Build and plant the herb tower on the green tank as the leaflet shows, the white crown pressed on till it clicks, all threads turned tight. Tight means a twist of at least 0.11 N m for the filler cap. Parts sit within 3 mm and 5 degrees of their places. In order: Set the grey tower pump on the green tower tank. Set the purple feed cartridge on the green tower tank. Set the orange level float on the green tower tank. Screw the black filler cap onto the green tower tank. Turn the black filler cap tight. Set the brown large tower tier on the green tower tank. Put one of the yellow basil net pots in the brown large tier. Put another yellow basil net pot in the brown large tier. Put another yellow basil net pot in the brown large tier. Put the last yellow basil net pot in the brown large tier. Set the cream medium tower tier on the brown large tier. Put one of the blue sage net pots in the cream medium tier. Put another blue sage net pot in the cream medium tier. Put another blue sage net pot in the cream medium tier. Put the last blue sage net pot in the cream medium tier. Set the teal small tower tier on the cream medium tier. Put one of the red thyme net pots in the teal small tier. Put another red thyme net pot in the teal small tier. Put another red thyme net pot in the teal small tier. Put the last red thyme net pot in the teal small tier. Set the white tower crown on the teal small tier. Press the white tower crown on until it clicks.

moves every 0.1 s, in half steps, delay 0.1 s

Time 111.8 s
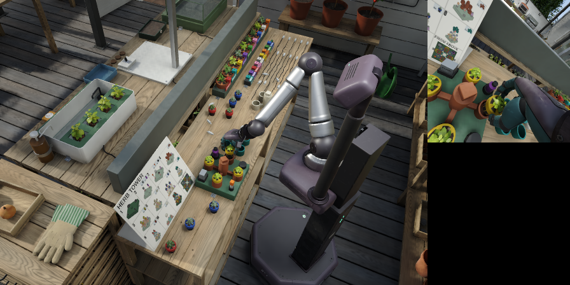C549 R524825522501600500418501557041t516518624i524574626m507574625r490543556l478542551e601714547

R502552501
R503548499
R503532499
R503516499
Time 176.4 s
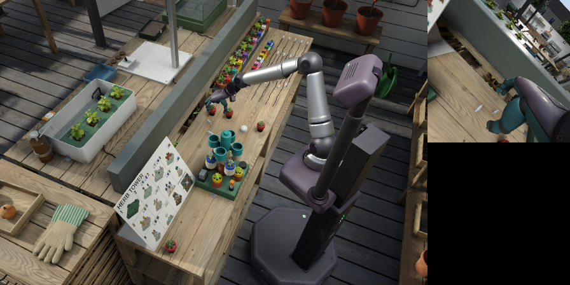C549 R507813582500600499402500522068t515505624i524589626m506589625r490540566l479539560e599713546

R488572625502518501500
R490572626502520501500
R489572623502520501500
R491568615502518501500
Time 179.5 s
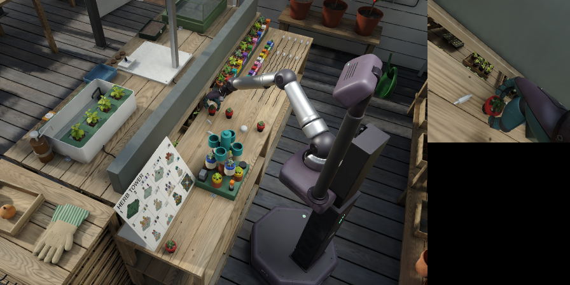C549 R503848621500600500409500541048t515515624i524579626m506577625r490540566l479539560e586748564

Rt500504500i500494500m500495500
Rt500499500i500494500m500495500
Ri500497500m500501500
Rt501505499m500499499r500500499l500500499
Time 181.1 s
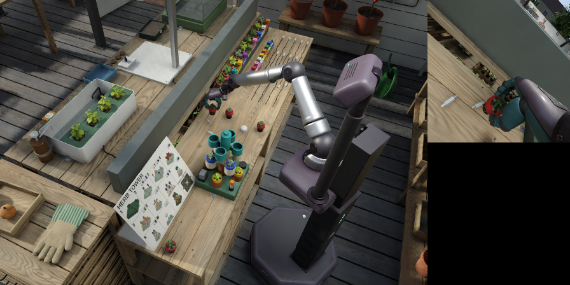C549 R503829602500600500403500525040t515518624i524573625m506572625r490541558l479540553e594728557

R502412377500466500500
R503412376500466500500
R503412376500466500500t500512498r499501499
R503414376498466499500
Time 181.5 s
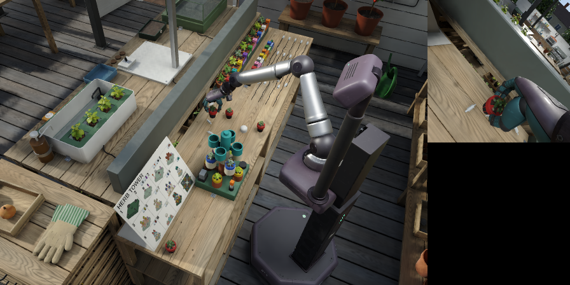C549 R503816583500600501400500507040t515518624i524573625m506572625r490541557l478541551e600717550

R503414376498466499500
R504414378498468499500
R504414378500468500500
R503414376500466500500
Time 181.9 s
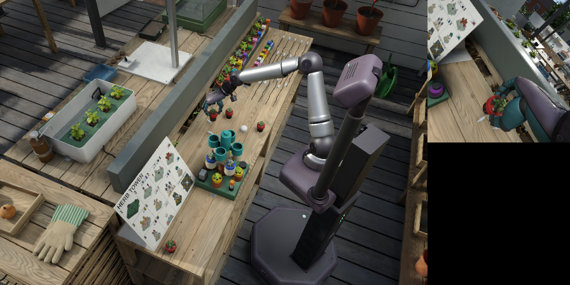C549 R503802564500600500401500489040t515518624i524573625m506573625r490542556l478541551e604708542

R503414376498466499500
R503414376498466499500
R502414377498466499500
R502412377500466500500
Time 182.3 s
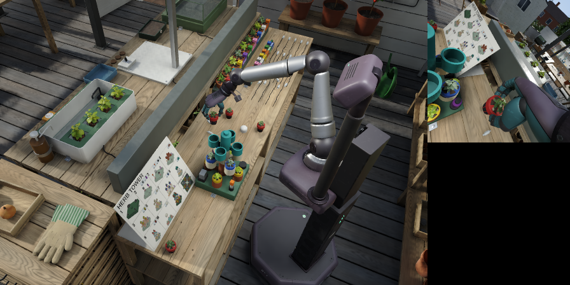C549 R503789544500600500404500471040t515518624i524573625m506573625r490542556l478541551e607702534

R504412378500466500500
R505414376500468500500
R504418378498468499500
R504444387498470499500
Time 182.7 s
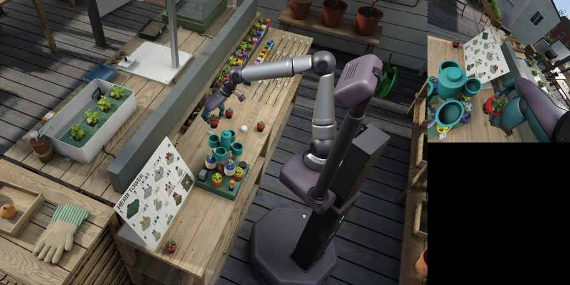C549 R503776525500600501411500454040t515518624i524573625m506573625r490542556l478541551e609697526

R503474404498474499500
R504510435498482499500
R503530464
R504528486
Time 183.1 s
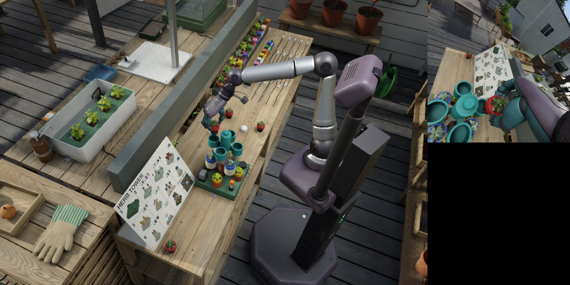C549 R503772511501600500418501443040t515518624i524573625m506573625r490542556l478541551e608697525

R504518495
hold
hold
hold
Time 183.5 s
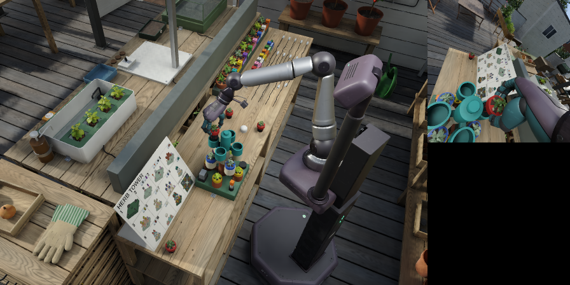C549 R503775510501600500419500442040t515518624i524573625m506573625r490542556l478541551e608698526

hold
hold
R504498502
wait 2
R504508502503500504500
R503520504506500505500
R504536502
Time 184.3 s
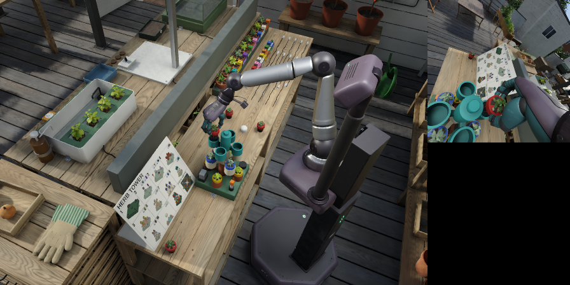C549 R503776510500600501419500442040t515518624i524573625m506573625r490542556l478541551e608698526

R502548501
R502552501m500494498r500501499
R503548499
R503532499
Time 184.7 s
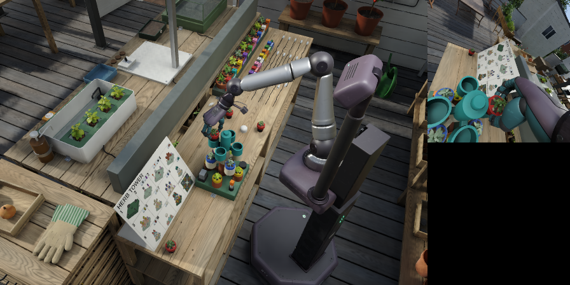C549 R503784511499600502418500442040t515518624i524573625m506572625r490543556l478541551e606699528

hold
hold
hold
hold
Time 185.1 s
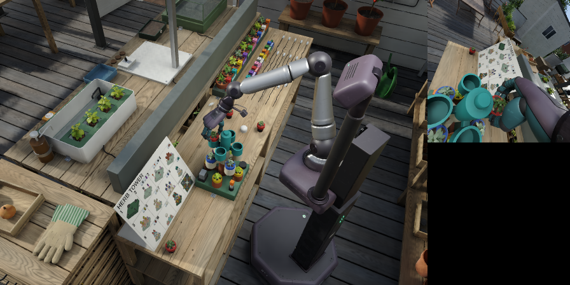C549 R503786510499600503419500442040t515518624i524573625m506572625r490543556l478541551e605700529

R503498499t501509499i500496500m500495499
R504496497t500503500i500499500m500498500
Rt500499500i500501500m500501500
R504494497t500497500i500503500m500503500
R503478499t500495500i500505500m500505500
R501456498t500486500i500514500m500516500r500498504l500500503
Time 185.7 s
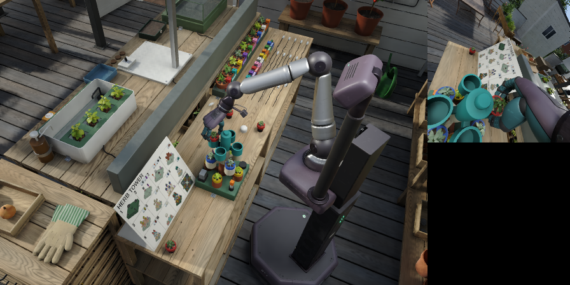C549 R503786510499600502418500442046t515515624i524576625m506576625r490543556l478541551e605699528

R499428488t500490500i500512500m500513500r500499504l500499503
R491408472r500498507l501498506
R478410439500502500500l500499504
R463428408498504499500r500500504l500500503
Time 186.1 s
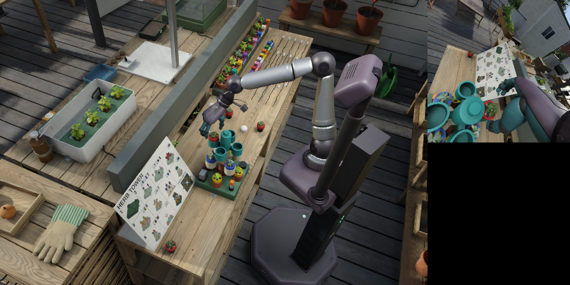C549 R501773507498600503418500442068t515505624i524588626m506588625r490540562l478540556e607696523

R453458383498506499500r500500502l500500502
R446486369498506499500r500500502
R445514366499506502500
R449540368499506502500r500500502l501500501
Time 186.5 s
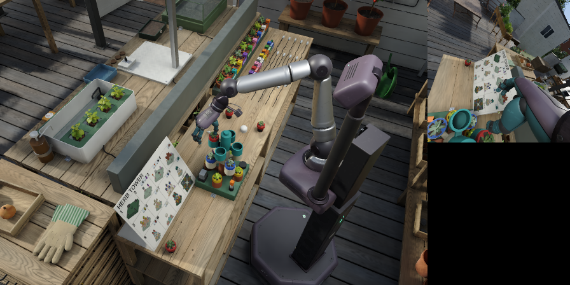C549 R493769488500600502417501445069t515505624i524588626m506588625r490541565l478540558e599696517

R450560375499506502500
R452574381499506502500
R455584384500506500500
R456590387500506500500l500499501
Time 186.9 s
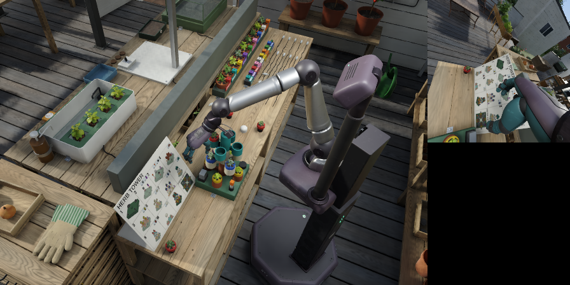C549 R484780469500600501415500448069t515505624i524588626m506588625r490541566l479540559e586699512

R458594390499506502500
R458596392499506502500
R459598393
R458596392499504502500
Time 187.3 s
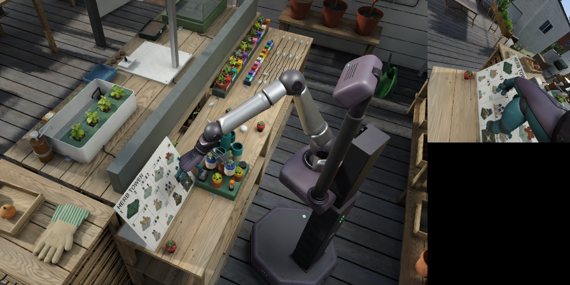C549 R477795452500600501413500450069t515505624i524588625m506588625r490541566l478539560e572705502

R458598392499504502500
R458596392499506502500
R459596395500506500500
R457596394500506500500
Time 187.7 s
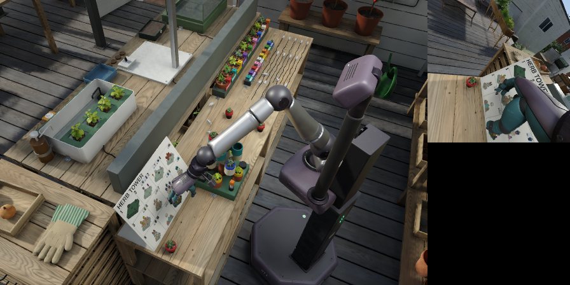C549 R470811435500600501412500453069t515505624i524588625m506588625r490541566l478539560e560714488

R459598395500506500500
R459596395499506502500
R461592398
R464584406499504502500
